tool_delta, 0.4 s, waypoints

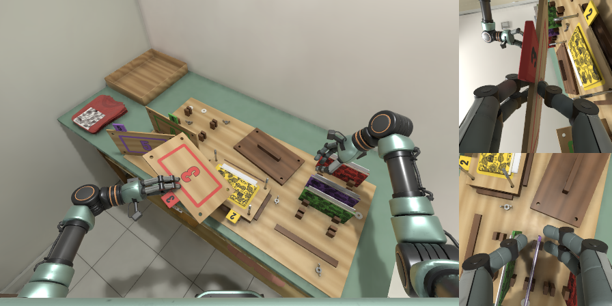R 300 629 406, -41 90 12, 32 2 95, 20, tips 0 -19 145, 12 18 146, -12 18 146. L -164 613 321, 95 11 28, -17 97 18, 0, tips 0 8 144, 12 -8 146, -12 -8 146. Base. Head 0 54. Camera 1641, 0 81 58, 100 0 0

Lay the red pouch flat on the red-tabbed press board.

R383600480488506527501t500499500i500500500m500501500 L515563648522478473500t500475486i500526485m500526485 B500500500
